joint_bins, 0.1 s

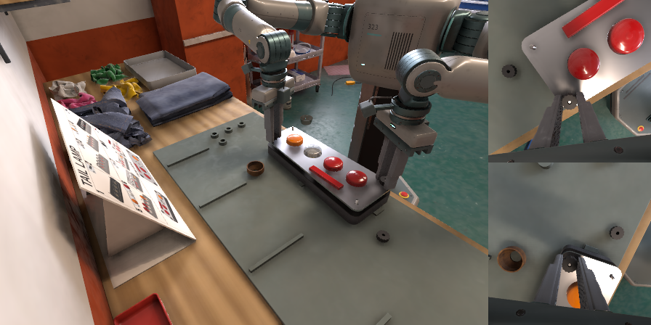R joints 106 30 -105 98 103 -82 160, 618 -132 74, 0 0 -100, -100 8 0, 24. L joints 91 37 -82 97 -88 98 -160, 630 200 76, 0 0 -100, -64 -76 0, 24. Torso joints 580. Base. Camera 1211 284 546, -58 -53 -62, -64 77 -7

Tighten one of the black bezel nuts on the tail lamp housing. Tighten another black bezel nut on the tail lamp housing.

128 128 128 128 128 128 128 0 128 128 128 128 128 128 128 0 128 128 128 128
